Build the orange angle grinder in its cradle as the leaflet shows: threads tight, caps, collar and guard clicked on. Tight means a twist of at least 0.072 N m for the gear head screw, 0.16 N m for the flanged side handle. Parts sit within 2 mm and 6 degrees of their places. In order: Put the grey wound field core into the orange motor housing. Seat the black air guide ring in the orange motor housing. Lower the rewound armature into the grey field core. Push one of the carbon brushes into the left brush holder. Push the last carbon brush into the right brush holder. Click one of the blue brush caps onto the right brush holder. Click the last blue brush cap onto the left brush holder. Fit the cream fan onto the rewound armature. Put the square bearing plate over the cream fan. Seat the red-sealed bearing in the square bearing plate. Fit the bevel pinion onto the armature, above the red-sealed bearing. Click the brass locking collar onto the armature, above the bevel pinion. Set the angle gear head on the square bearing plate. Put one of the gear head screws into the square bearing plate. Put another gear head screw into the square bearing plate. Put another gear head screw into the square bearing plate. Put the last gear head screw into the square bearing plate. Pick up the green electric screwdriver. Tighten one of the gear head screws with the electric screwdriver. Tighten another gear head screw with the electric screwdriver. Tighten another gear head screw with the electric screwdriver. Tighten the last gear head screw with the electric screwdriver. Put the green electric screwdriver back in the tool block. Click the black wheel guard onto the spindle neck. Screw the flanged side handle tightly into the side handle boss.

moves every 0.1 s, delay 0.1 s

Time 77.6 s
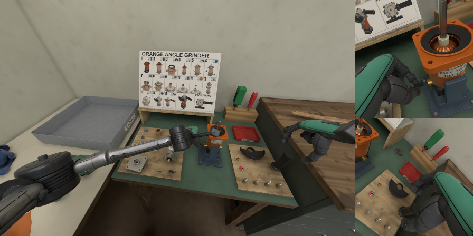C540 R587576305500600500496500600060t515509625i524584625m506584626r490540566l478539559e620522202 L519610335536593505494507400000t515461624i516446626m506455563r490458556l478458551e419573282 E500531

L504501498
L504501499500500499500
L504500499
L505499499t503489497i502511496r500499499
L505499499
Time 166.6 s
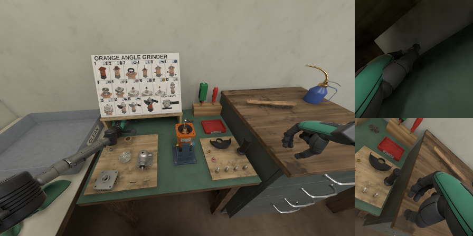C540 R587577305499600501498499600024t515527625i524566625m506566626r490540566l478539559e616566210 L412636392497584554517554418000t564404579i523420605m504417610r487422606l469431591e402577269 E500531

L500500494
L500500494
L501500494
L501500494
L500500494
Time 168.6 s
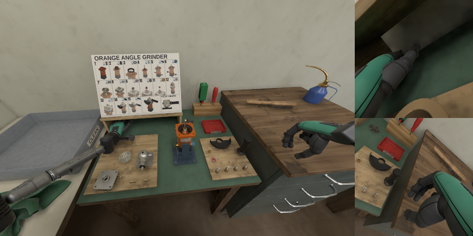C540 R587577305499600501498499600024t515527625i524566625m506566626r490540566l478539559e616566210 L414636380499585553518552417000t564404579i523420605m505416611r487421606l469431591e392576260 E500531

hold
hold
L500500499
L500499497499500499500m500500501
L500499495
L500499494499500498500
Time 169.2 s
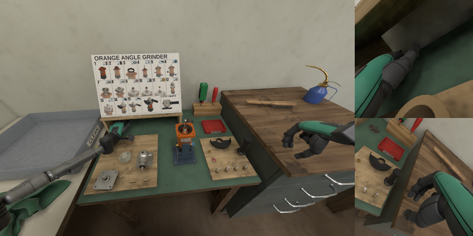C540 R587577305499600501498499600024t515527625i524566625m506566626r490540566l478539559e616566210 L414635379499585552519551416000t564404579i523420605m505416611r487421606l469431591e391576259 E500531

L500499494498501498500
L500499495
L500499496498500499500m500501499
L501499496
L501499496498500500500
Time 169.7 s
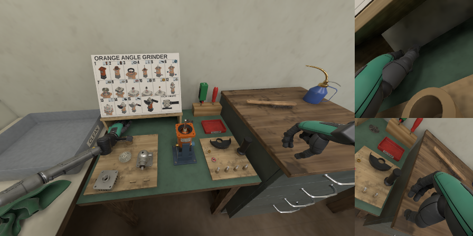C540 R587577305499600501498499600024t515527625i524566625m506566626r490540566l478539559e616566210 L414635376502587550519548415000t564404579i523420605m505415611r487421606l469431591e389574258 E500531

L500499497498500500500e496493501
L500499498498500499500
L500499497498501499500
L500499497498501500500
L500499497498500500500
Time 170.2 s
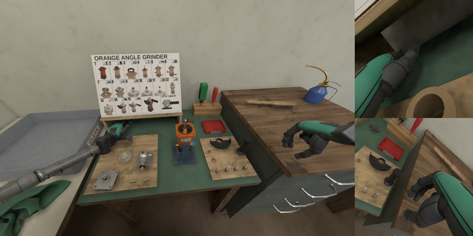C540 R587577305499600501498499600024t515527625i524566625m506566626r490540566l478539559e616566210 L414635374503588547519545413000t564404579i523420605m505416611r487421606l469431591e387572258 E500531

L500499497
L500499497498500500500
L500500497
L500499497498500499500
L500499496498501499500
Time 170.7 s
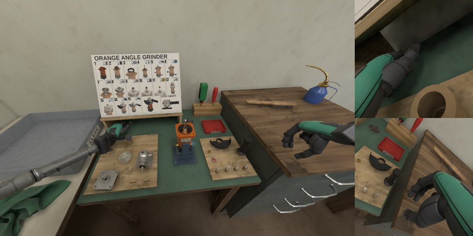C540 R587577305499600501498499600024t515527625i524566625m506566626r490540566l478539559e616566210 L415635372503590544519543412000t564404579i523420605m505416611r487421606l469431591e386570258 E500531

L500498496
L500499496499501499500
L501499496498501499500
L500499496
L500500496499501499500
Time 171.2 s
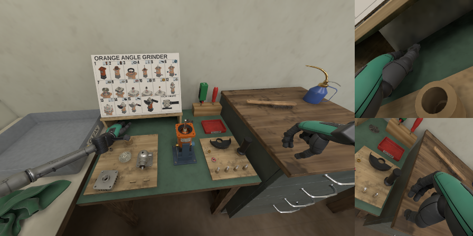C540 R587577305499600501498499600024t515527625i524566625m506566626r490540566l478539559e616566210 L415634370505591541518539410000t564404579i523420605m505416611r487421606l469431591e384568257 E500531

L500500496
L500499495499501499500
L500499495499502499500
L500499496499502499500
L500500496499501498500
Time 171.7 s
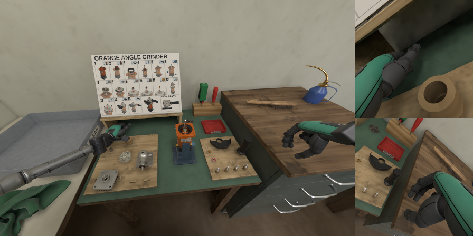C540 R587577305499600501498499600024t515527625i524566625m506566626r490540566l478539559e616566210 L415634368507592539517538409000t564404579i523420605m505416611r487421606l469431591e383567256 E500531

L500500496500501498500l499501500
L500500496500501499500
L500500498
hold
hold
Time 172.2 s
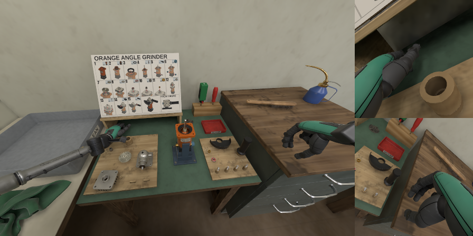C540 R587577305499600501498499600024t515527625i524566625m506566626r490540566l478539559e616566210 L415634366509592538515537408000t564404579i523420605m505416611r487421606l468431591e382566255 E500531

hold
L501498502501499499500
L502496503503499499500
L503491502505499500500
L504486499506499501500
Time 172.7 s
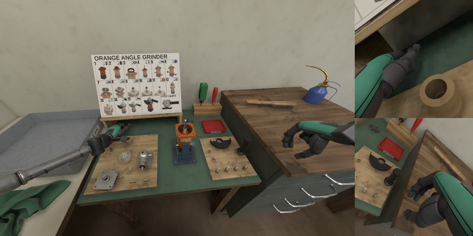C540 R587577305499600501498499600024t515527625i524566625m506566626r490540566l478539559e616566210 L416633367509591540516538409000t564404579i523420605m505416611r487421606l468432591e382567255 E500531

L505486489
L506489480500500502500
L505489475497498502500l501499500
L504487474495496502500
L502483477494493501500
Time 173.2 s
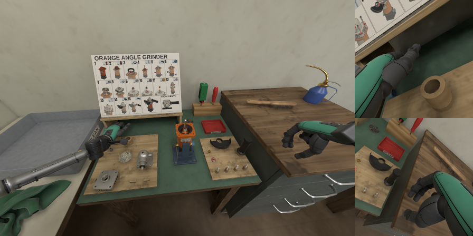C540 R587577305499600501498499600024t515527625i524566625m506566626r490540566l478539559e616566210 L418626360506590543517542411000t564404579i523420605m505416611r487421606l468432591e378564249 E500531

L500480481492490501500e493484499
L499477482491488501500
L499477482490487500500
L499477482490487500500
L500477482491488501500
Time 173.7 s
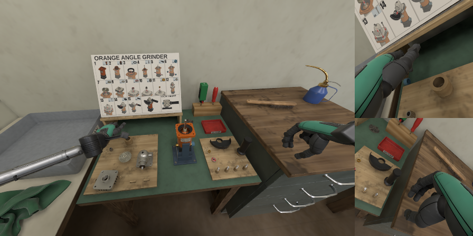C540 R587577305499600501498499600024t515527625i524566625m506566626r490540566l478539559e616566210 L418616349498595531533530411000t564404579i523420605m505416611r487421606l469431591e375557247 E500531

L500478484492489501500
L499482486492491500500
L500486490494493500500
L500490493496494501500
L500494496
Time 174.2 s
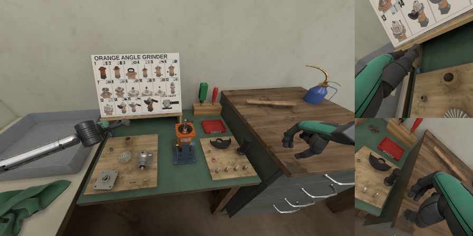C540 R587577305499600501498499600024t515527625i524566625m506566626r490540566l478539559e616566210 L418606340493598518550519415000t564404579i523420605m505416611r487421606l469431591e375555249 E500531

L500498499499499500500
hold
hold
hold
Lt508509505i500497506m500504499r500501500
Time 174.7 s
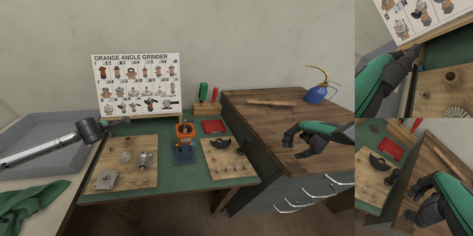C540 R587577305499600501498499600024t515527625i524566625m506566626r490540566l478539559e616566210 L418605339492598515552517417000t564404579i523420605m505416611r487421606l469431591e375555250 E500531

Lt512536524i497489516m500518493r500511496l500504499
Lt496567539i495481518m500532483r501527484l502513496
Lt458586538i494477509m501531473r503534473l507526484
Lt446570521i497489503m500520474r504523469l509525473
Lt459541504i498500501m501509483r502510480l509514478
